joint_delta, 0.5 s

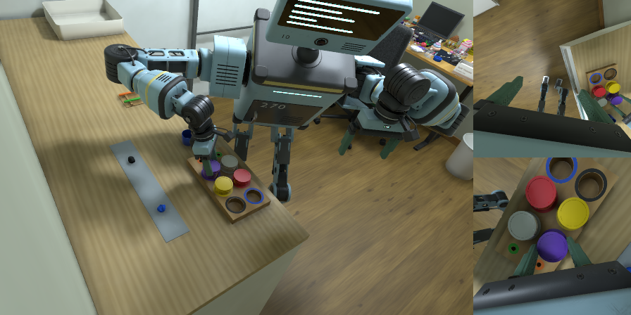R joints -46 101 79 137 98 -73 -22, 373 -271 65, 6 28 -96, 98 -21 0, 56. L joints 138 25 -70 91 -74 116 -107, 487 112 282, 0 0 -100, 0 -100 0, 110. Torso joints 324. Base. Camera 1061 -338 791, -70 14 -70, 4 99 16

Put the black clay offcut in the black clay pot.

R492499489500486511497515 B500500500
